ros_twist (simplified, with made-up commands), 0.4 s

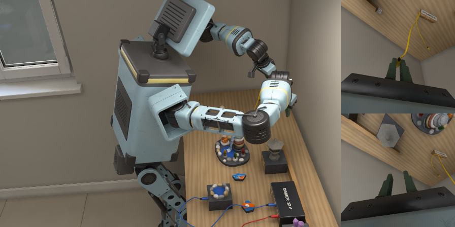R 510 -274 269, 22 13 -97, -49 87 0, 30. L 555 -87 316, 41 5 -91, -12 99 0, 11. Base. Camera -335 -1509 1398, 21 77 -60, 94 -33 -10

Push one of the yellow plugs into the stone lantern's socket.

right_twist: {linear: {x: 0.000, y: 0.000, z: 0.000}, angular: {x: 0.00, y: 0.00, z: 0.00}}
right_gripper: {position: 0.030}
left_twist: {linear: {x: -0.004, y: -0.016, z: 0.013}, angular: {x: 0.00, y: 0.00, z: -0.07}}
left_gripper: {position: 0.000}
cmd_vel: {linear: {x: 0.000, y: 0.000}, angular: {z: 0.000}}
